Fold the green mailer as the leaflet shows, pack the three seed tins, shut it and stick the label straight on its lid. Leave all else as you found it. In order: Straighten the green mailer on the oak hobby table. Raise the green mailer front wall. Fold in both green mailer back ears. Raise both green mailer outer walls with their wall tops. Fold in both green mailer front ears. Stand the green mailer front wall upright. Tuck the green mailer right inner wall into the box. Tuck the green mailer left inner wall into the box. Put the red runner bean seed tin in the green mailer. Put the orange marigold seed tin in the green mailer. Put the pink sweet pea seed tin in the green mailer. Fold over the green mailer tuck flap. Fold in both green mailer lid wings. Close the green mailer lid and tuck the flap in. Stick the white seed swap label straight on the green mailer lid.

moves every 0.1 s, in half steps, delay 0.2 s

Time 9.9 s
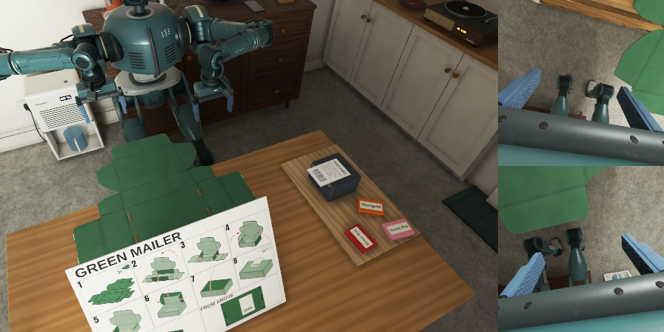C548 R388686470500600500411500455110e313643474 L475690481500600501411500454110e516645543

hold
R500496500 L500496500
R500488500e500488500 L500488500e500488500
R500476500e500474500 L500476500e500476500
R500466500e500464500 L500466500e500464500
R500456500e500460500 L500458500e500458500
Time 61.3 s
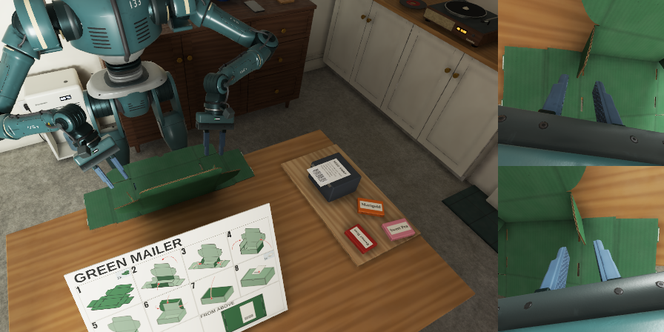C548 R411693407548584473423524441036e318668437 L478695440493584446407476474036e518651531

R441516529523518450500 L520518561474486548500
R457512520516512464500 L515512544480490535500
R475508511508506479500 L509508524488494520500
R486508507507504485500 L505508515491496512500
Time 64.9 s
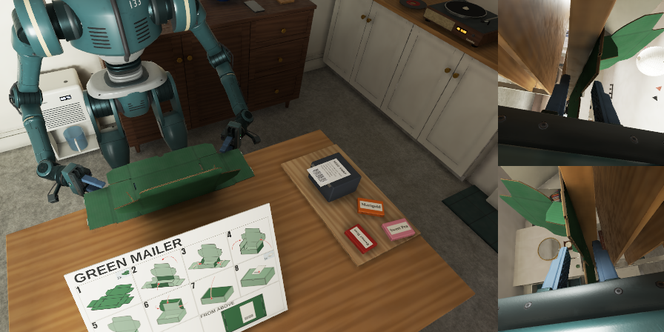C548 R394717418594499466501600500028e308688497 L482719458465500406500400500027e474687573

R507500497
hold
R500500500500500502476 L500500500500500500476
hold
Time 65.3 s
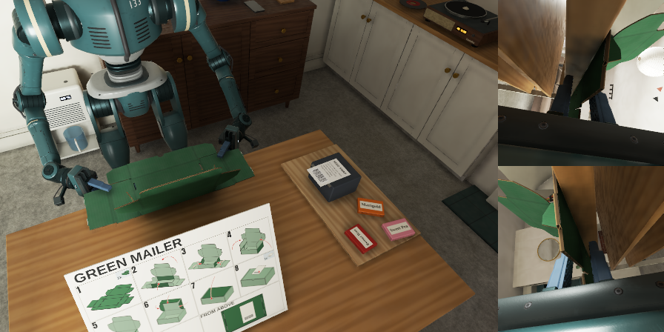C548 R398718416594500466500600500024e312690495 L480719454465500406500400500024e474688569

R500500500500500500500
hold
R500500500
hold
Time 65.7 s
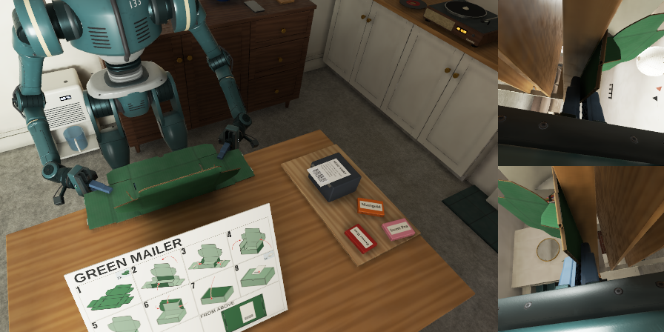C548 R398718416594500466500600500003e311690495 L480718454465499406500400501003e474688569

hold
hold
Le490504498
Le471512494
Le455518489
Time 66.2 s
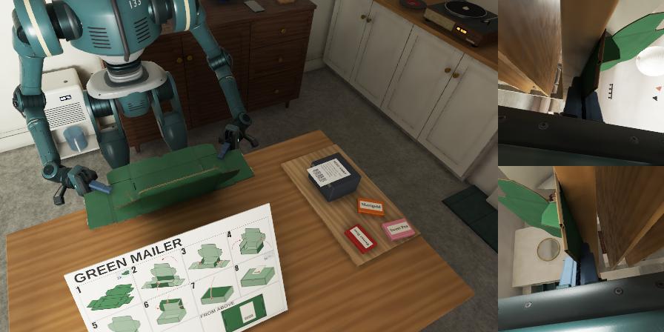C548 R398718416594500466500600499002e312690495 L480718454465499406500400501002e474688569

Le450520485
Le447520481
L500508502502498500500e453516482
Re514506511 Le471510490
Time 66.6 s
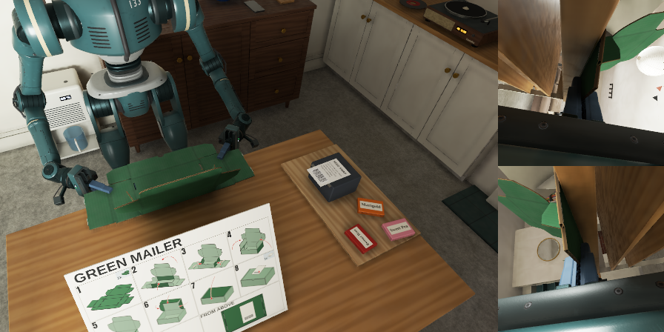C548 R398718416594500466500600499002e312690495 L480718454465499406500400501002e467691567

Re530512523
R500500500e537514526
R502496500499500506500e532510525 L500504502505498495500
R502488500491500523500e498498518 L500490502513498478500
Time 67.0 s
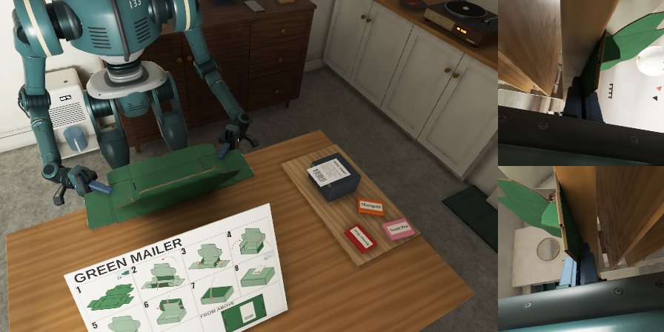C548 R398718416594500466500600500002e315691497 L480718454465499406500400501002e461694564

R504478503482500537500 L498476500520498461500
R505474505478500545500 L495472497522500454500
R509474504478500545500 L493474494522500455500
R516474499479498543500e447472452 L492476490519500457500
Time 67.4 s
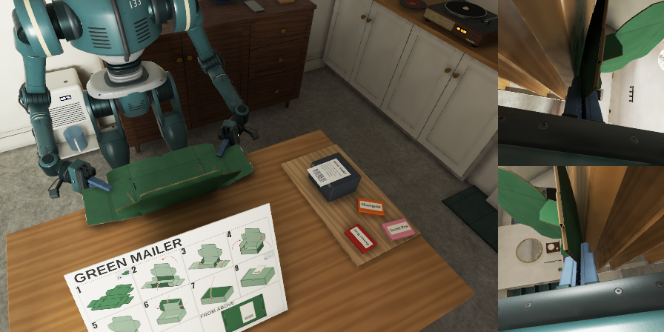C548 R398715416592516465480598491002e314691500 L480714454467516407480402490002e465691570

R521476496479496541500e483492462 L491478484519500459500e551478502
R526478493479494541500e523514480 L488478479519502457500e522498482
R528480494481494543500 L486480477521502457500
R528482494480496545500 L485484476523500458500
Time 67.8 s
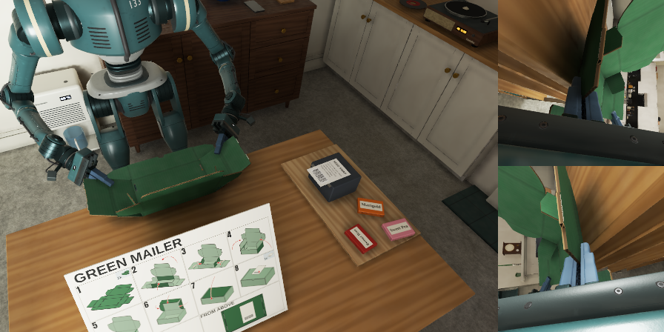C548 R401709415583539460450583477002e304685492 L479709452477539411450416477002e477685575

R530486494480496545500 L483486474524500456500
R532490494480496545500 L483490474524500456500
R534492495480496545500 L483492474523500458500
R533496497480496545500 L481496474523500458500
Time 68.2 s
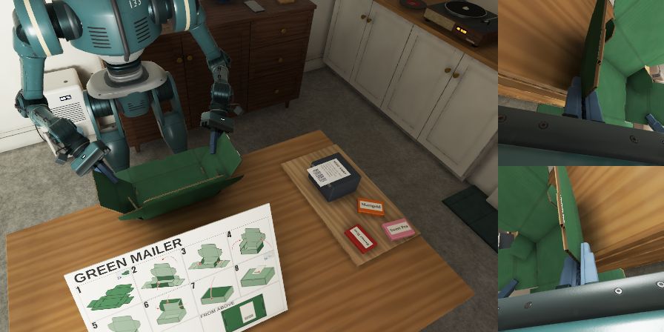C548 R406704413567557453426558465002e315691490 L476704447495557418426443464002e474689566

R533500497480496545500 L479498471524500456500
R533502497480496547500 L479502471525500456500
R536506495480496547500 L479504471525498458500
R536510495480496547500 L479508471525498458500
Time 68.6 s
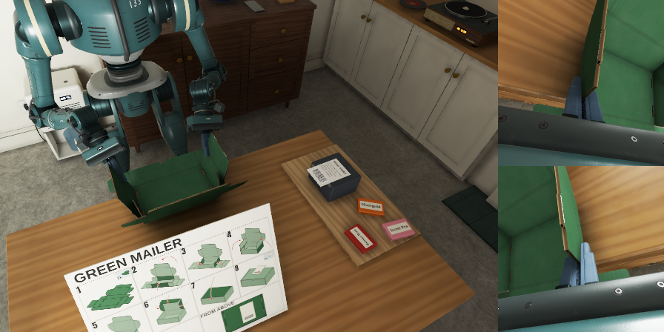C548 R412701412546568443413524458002e328695482 L472701442517568429413477457002e471694551

R533514497480498547500 L479510471525498456500
R530516502480498547500 L479514475525500456500
R525518505481498543500 L479516481525500460500
R516518503490498529500 L488514489517500475500
